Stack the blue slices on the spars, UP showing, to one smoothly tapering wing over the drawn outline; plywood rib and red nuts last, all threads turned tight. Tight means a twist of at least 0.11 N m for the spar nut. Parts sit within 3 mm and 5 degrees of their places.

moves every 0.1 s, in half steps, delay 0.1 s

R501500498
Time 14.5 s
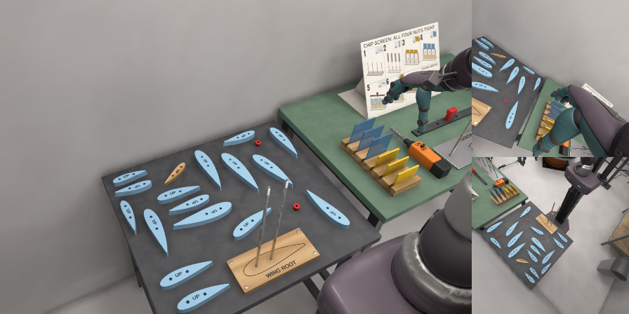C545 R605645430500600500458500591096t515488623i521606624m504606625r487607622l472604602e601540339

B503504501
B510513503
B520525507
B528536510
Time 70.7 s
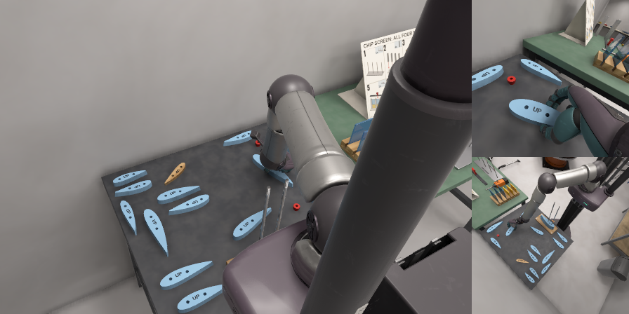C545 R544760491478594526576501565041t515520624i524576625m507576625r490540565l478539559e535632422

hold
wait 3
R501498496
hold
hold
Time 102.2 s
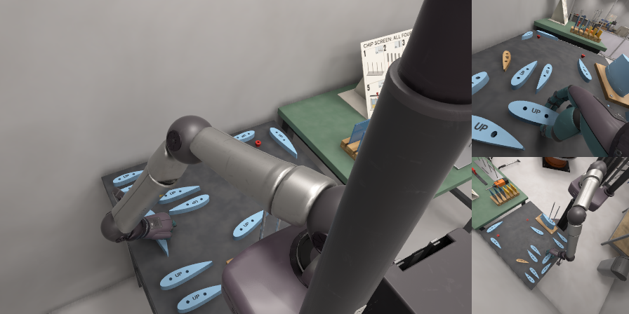C545 R451760422486594530590500543031t515524624i524571625m506570625r490541564l479539558e483639394

R503486499t502522493i498490497r500500497l501500497
R503464499t502522494i499487497m500488496r500500497l501501498
R514442496502496501500l501501498
R536432493502488501500t501521494r500500497l500500498
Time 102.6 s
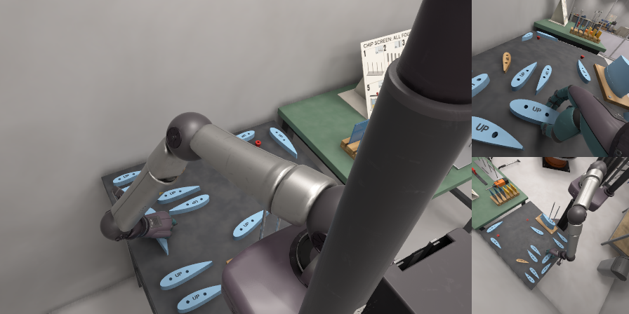C545 R452754422485594531590500544030t515525624i524570625m506569625r490541561l479540555e484635395

R559424486502474501500r500500497l500500498
R580414483500454500500
R588404477500438500500i498489497r500501497l500501498
R591400474500428500500
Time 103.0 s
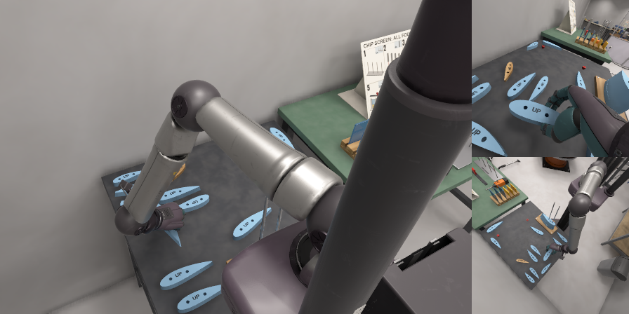C545 R463739419477594526575500566029t515525624i524570625m507569625r491541558l479541553e488615400

R588398471498426499500
R584398469499426497500r499501499l500501498
R580394468499426497500
R577394467500424500500
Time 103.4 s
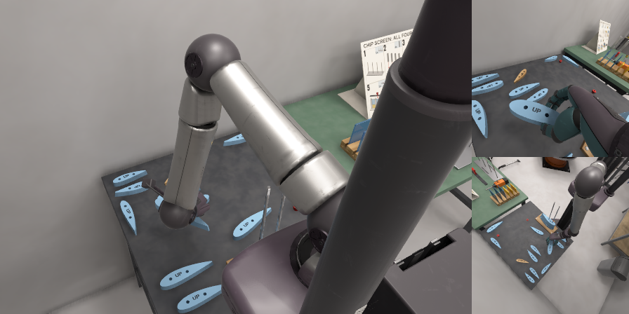C545 R475724415470594515545500589029t515525624i523570625m506569625r490542557l478542551e497593399

R574392468500424500500r500501499
R571390471499424502500
R570390475499424502500
R569390477499424502500
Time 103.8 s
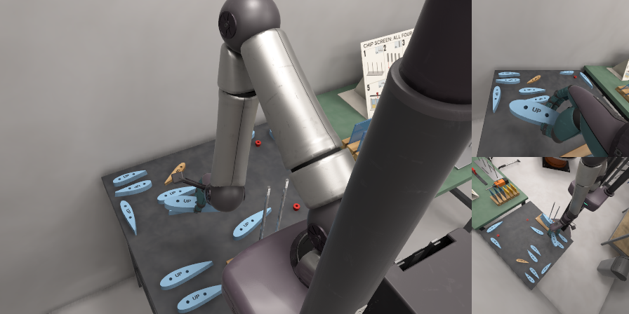C545 R487706410466594501502500600029t515525624i523570625m506569625r490543556l478542551e514573397

R570390479500428500500
R571390484500436500500
R578392488500448500500
R584394495500468500500
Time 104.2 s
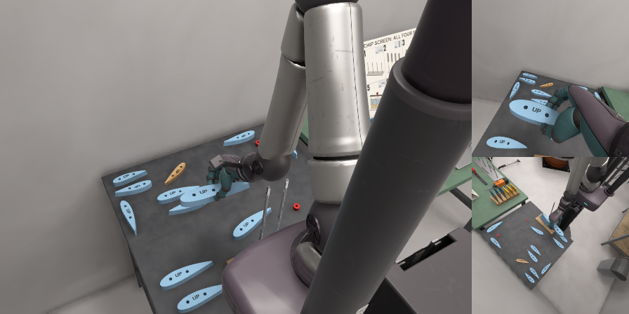C545 R498687406467594488465500594029t515525624i523570625m506569625r490543556l478542550e541554385

R591400499500484500500
R592410503
R595424507
R601436507501500498500
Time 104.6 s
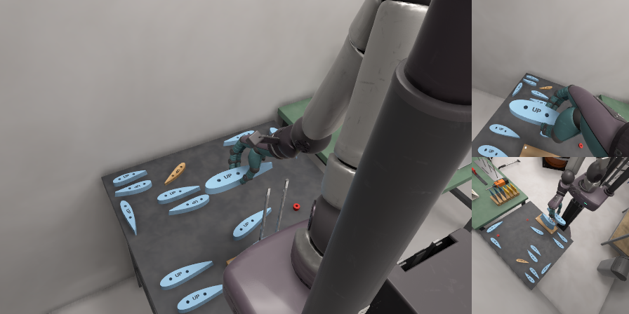C545 R513672406468594486459500591029t515525624i523570625m506569625r490543556l478542550e558543361

R606448506
R607462502
R597478499
R581492498
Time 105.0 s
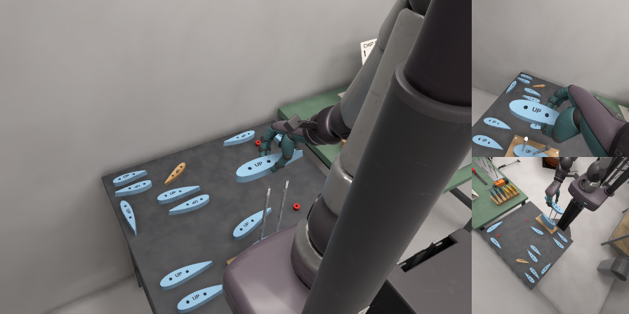C545 R532664407469594486459499591029t515525624i523570625m506569625r490543556l478542550e557540349

R556500498
R532502498
hold
hold
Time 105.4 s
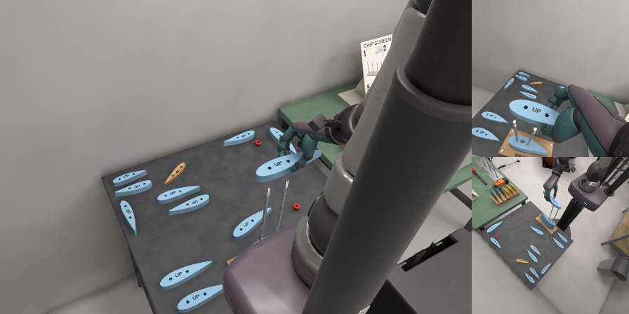C545 R538664407469594486459500591029t515525624i523570625m506569625r490543556l478542550e559540350

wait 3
R498500499
hold
R498500499
hold
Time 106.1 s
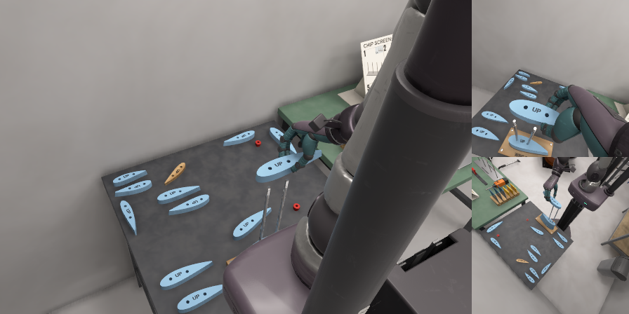C545 R538664407469594486459500591029t515525624i523570625m506569625r490543556l478542550e559540350

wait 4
R499502478
R499504460500498500500
R500506456
R501506466t502523493i500489498m499490497
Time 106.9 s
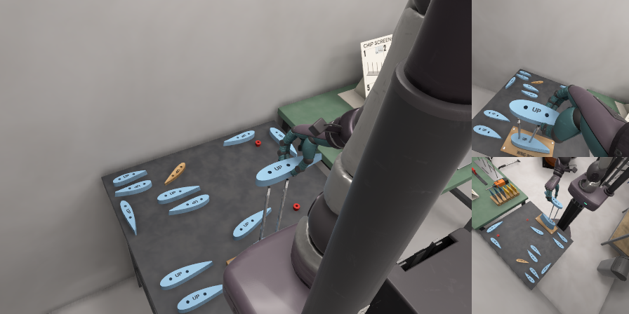C545 R537665401469594486458500591029t515525624i523570625m506569625r490543556l478542550e558539348

R501508484
R500510494
R501510498
R501510498
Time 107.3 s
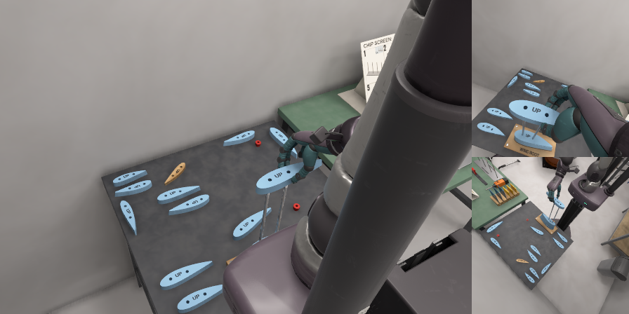C545 R537667400469594486458500591029t515525624i525570626m506570625r490543556l478542550e558540348

R501510498
R501510498
R500508500
hold
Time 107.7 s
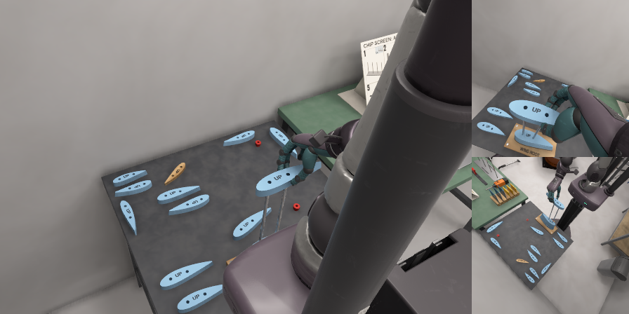C545 R537668400469594486458500591029t515525624i525570626m506570625r490543556l478542550e560540350

hold
hold
R503524503
R504544506e558524553
R504542506
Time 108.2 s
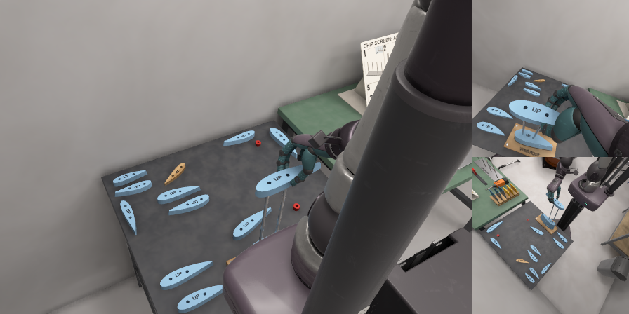C545 R537670400469594486458500591029t515525624i525570626m506569625r490543556l478542550e564542355

R501520503
R498502493
R494500487
R494500494
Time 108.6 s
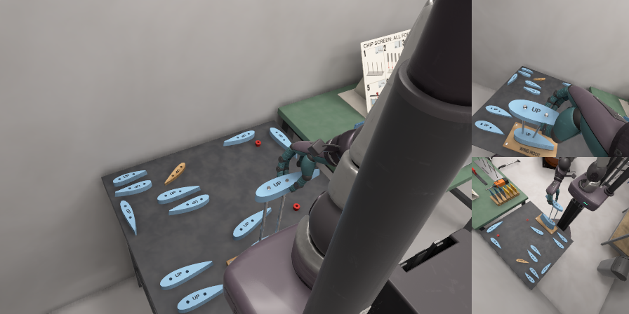C545 R537674400469594486458500591029t515525624i525569626m506569625r490543556l478542550e567543357

R495500503
R502500501
R509502497
R508504496
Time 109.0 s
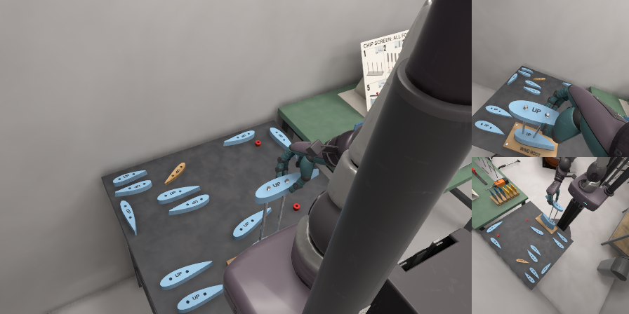C545 R537674400469594486458500591029t515525624i525569626m506569625r490543556l478542550e568543357

R501508498
R496506499
hold
hold
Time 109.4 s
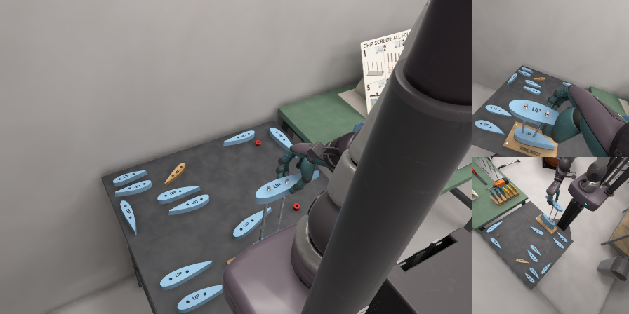C545 R537675400469594486458500591029t515525624i525570626m506569625r490543556l478542550e569544359

R500500500
Ri498488497
hold
R500516500
R500542500
R500576500
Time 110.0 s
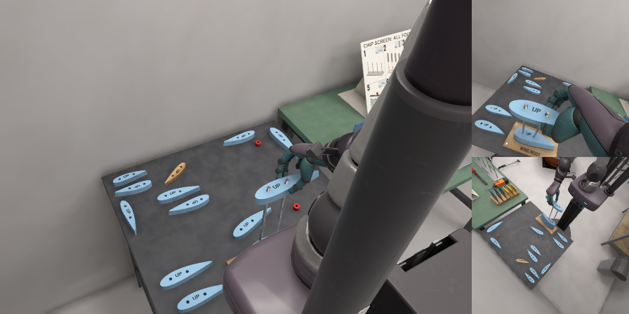C545 R537676400469594486458500591029t515525624i524570626m506569625r490543556l478542550e571546362

R500600500
R501616498
R501622498
R501624498
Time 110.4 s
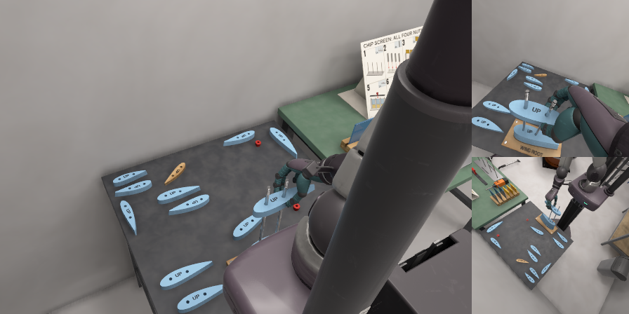C545 R537693400468594485458500591029t515525624i524570626m506569625r490543556l478542550e586563382

R501626498
R501624498
R499624497
R499610497
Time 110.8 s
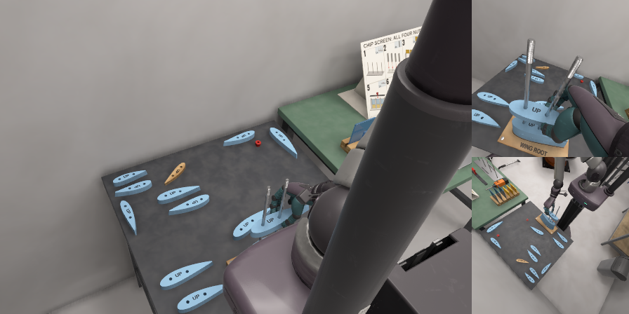C545 R538714400468594485458500591029t515525624i524570626m506569625r490543556l478542550e592587399

R499588497
R499560497
R501536498
R501518498
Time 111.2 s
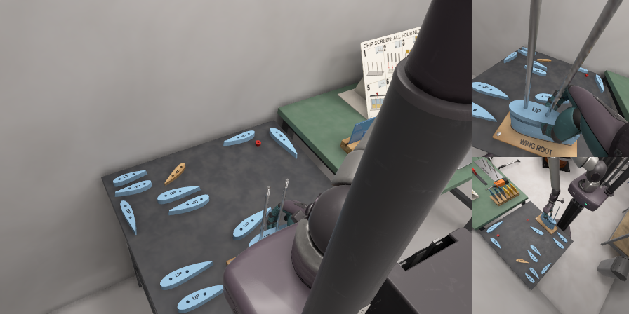C545 R537729400469594485458500591029t515525624i524570626m506569625r490543556l478542550e594601405

R501508498
hold
hold
hold
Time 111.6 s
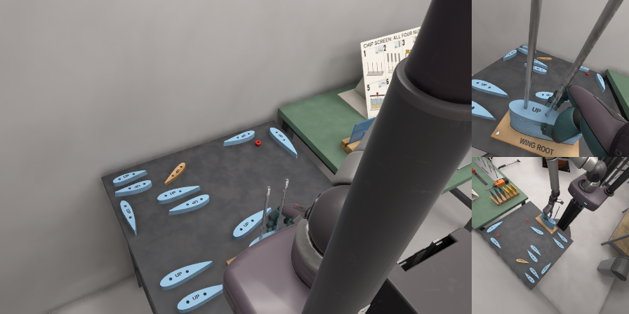C545 R537730400469594486458500591029t515525624i524570626m506569625r490543556l478542550e594602406

Rt501511497i499494498m500494498
R499498497t500499500i500499500m500499500
Rt500498500i500502500m500502500
Rt500497500i500504500m500505500
Rt500492500i500510500m500510500r500499502l500499501
Rt500491500r500497503l501498505
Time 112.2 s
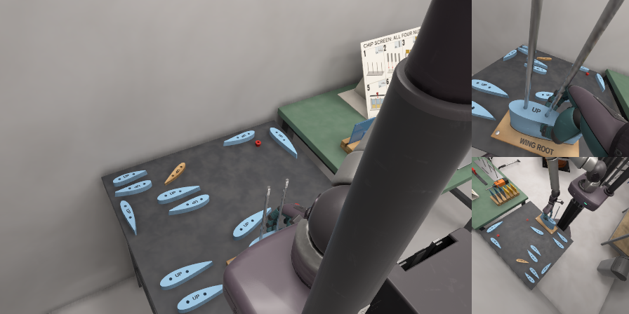C545 R537730400469594486458500591036t515522624i524573625m506573626r490543556l478542551e593602406

Rt500494500i500505500m500505500r500498506l500499504
Rr500499504l501498504
Ri499499500m500499500l500499504
Rr500500502l501499504
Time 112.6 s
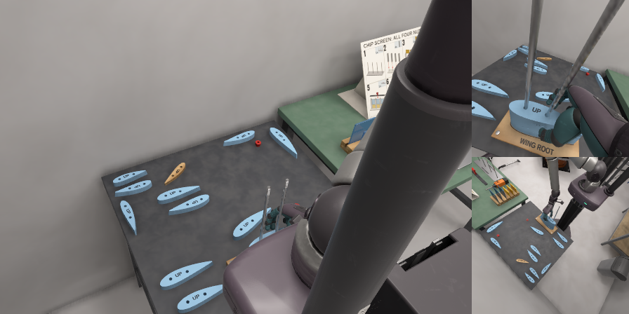C545 R537730400469594486458500591050t515514624i524580626m506579626r490540561l479539555e593602406

R513488504500504500500r500500502l500500503
R537472517500512500500r500500502
R562456536500528500500r500500502l500500501
R581452555500548500500r500500502
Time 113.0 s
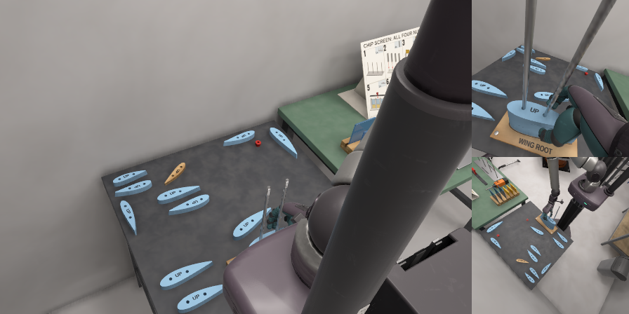C545 R541728402468594487461500592049t515514624i523579626m506579626r490540564l478539559e596597402

R587456574500564500500r500500502
R584468589500572500500
R571478604500576500500
R555486613500576500500
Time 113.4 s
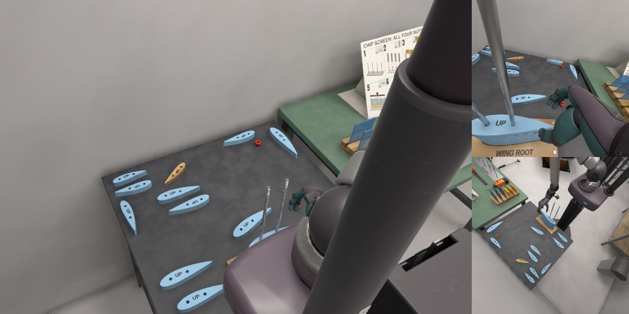C545 R556721417465594500502501600049t515514624i523579626m506579626r490540566l478539559e597589397

R538494620501576498500
R521498625501576498500
R507502629501578498500
R492504630501578498500
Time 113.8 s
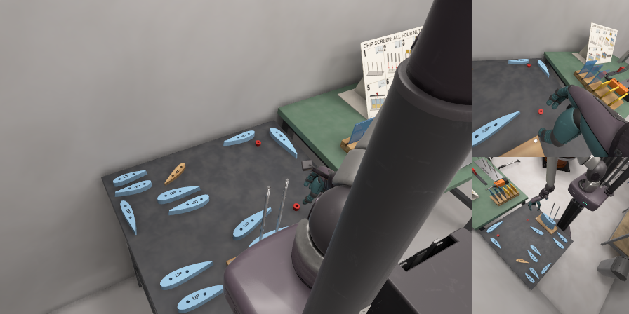C545 R562720436468594513539501592049t515514624i523579626m506579626r490540566l478539559e586587404

R480504628501576498500e366506560
R471504625501574498500e356510553
R464504625501570498500e356516545
R459502628501562498500e359524537
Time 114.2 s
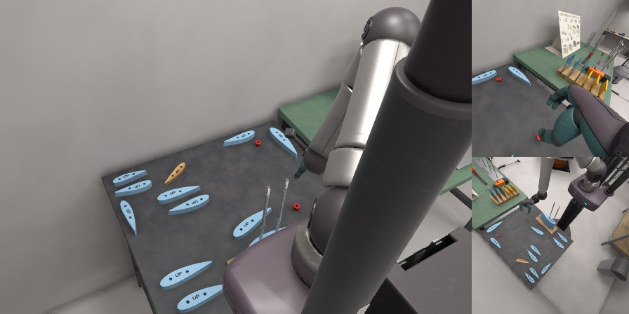C545 R560721458477594525575500566049t515514624i523579626m506579626r490540566l478539559e564588413

R453500634501546498500e385532529
R448498641500526500500e418544525
R448498647e452556524
R453500651
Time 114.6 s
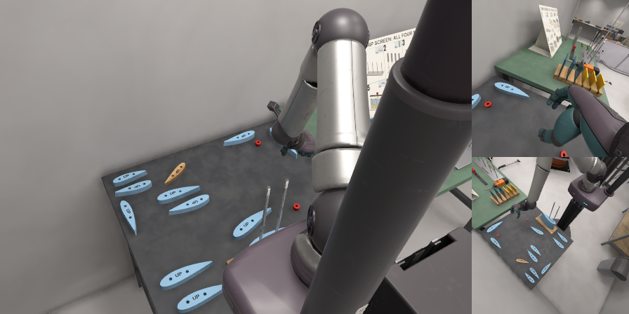C545 R553721481484594530589500545049t515514624i523579626m506579626r490540566l478539559e548595417

R459502653
R464506652
R469508643
R475510625
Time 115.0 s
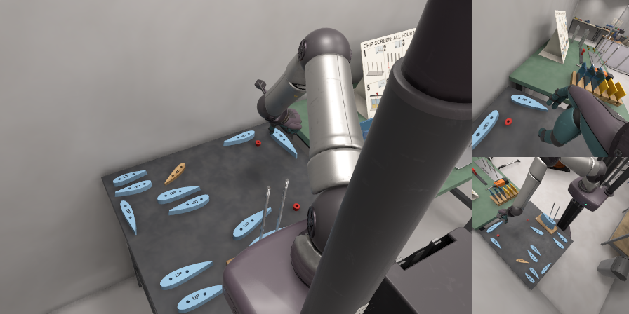C545 R545722508484594530589500545049t515514624i523579626m506579626r490540566l478539559e547611422

R484510598
R491508571
R495506545
hold
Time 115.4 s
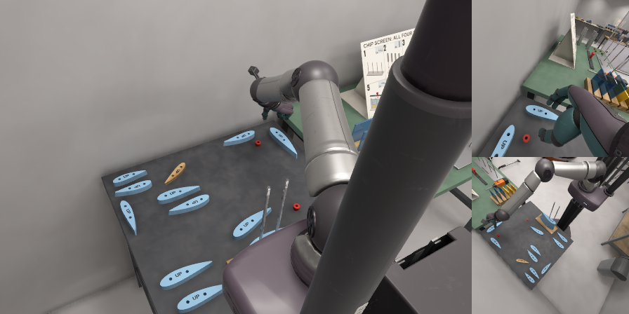C545 R542724525484594530589501545049t515514624i523579626m506579626r490540566l478539559e546627423

hold
hold
hold
hold
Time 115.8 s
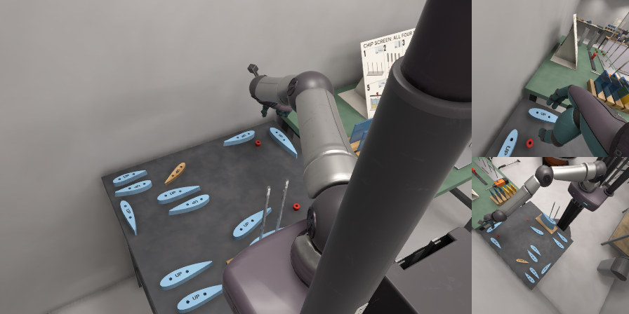C545 R542724526484594530589500545049t515514624i523579626m506579626r490540566l478539559e546629423

hold
hold
R502498494
hold
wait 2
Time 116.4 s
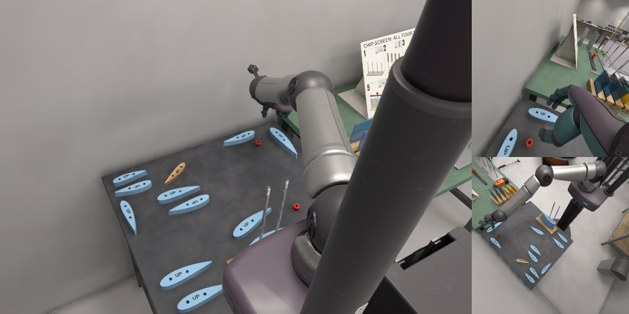C545 R542724526484594530589500545049t515514624i523579626m506579626r490540566l478539559e546629423

hold
B498496500
B492487500
B486477501
B484474501
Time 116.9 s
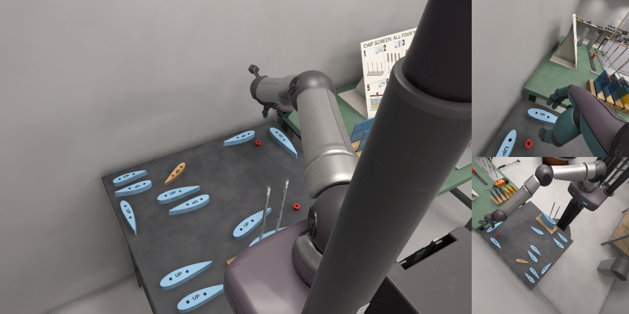C545 R547724526485594530589500545049t515514624i523579626m506579626r490540566l478539559e551628423

B489481500
hold
R490500499
hold
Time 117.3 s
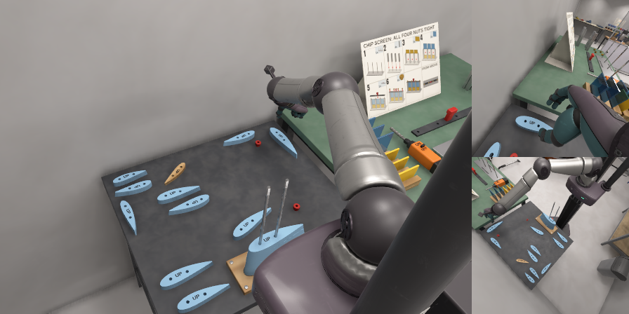C545 R554724526484594530589500545049t515514624i523579626m506579626r490540566l478539559e557629422

hold
hold
hold
hold
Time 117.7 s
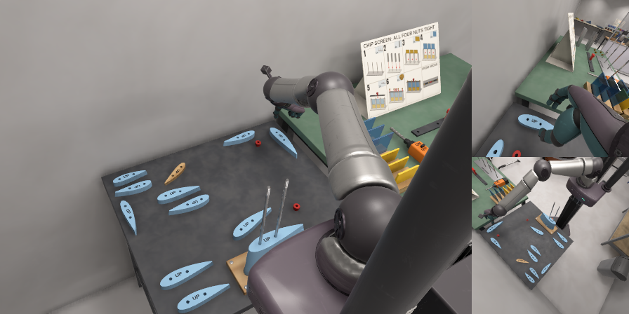C545 R553724526484594530589500545049t515514624i523579626m506579626r490540566l478539559e557629422

hold
hold
R501506498e498512499
R501520496e497526501
R501538496e497544501
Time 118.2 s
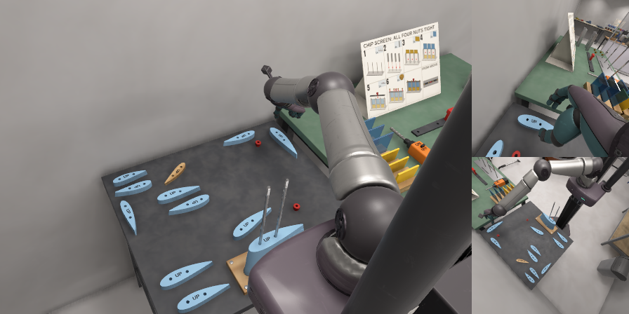C545 R553725526484594530589500545049t515514624i523579626m506579626r490540566l478539559e557630422

R501554498e498560499
R499560497e498566499
R499562497e498568499
R499556497e498562499
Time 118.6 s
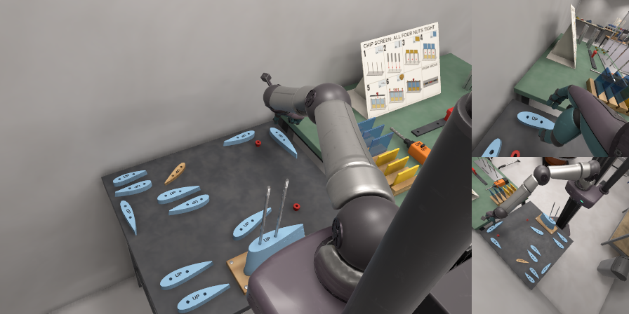C545 R553734526484594530589500545049t515514624i523579626m506579626r490540566l478539559e556640422

R501552498e498558499
R501552498e498558499
R501552498e498558499
R501550498e500556500
